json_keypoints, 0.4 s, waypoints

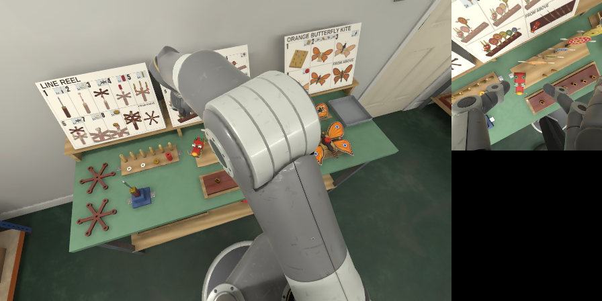R 325 619 301, 28 9 -96, 44 -90 5, 63, tips 0 -45 176, 30 124 157, 0 42 178, -30 125 157. Base. Head 40 59. Camera -8 201 909, 39 33 -86, 64 -77 0
{"arm": {"points": [291.7, 609.2, 415.8, 306.6, 656.8, 298.9, 343.5, 582.1, 303.0], "thumb": [0.0, -44.6, 175.8], "index": [30.3, 124.5, 157.2], "middle": [0.0, 42.1, 177.8], "ring": [-30.3, 124.5, 157.1]}, "base": [0.0, 0.0, 0.000], "head": [0.693, 1.033]}

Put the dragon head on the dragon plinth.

{"arm": {"points": [286.0, 615.5, 414.6, 302.3, 666.6, 299.4, 338.6, 591.2, 301.5], "thumb": [0.0, -44.5, 175.2], "index": [30.3, 124.7, 157.5], "middle": [0.0, 41.8, 178.1], "ring": [-30.3, 124.7, 157.5]}, "base": [0.2, 0.0, 0.000]}
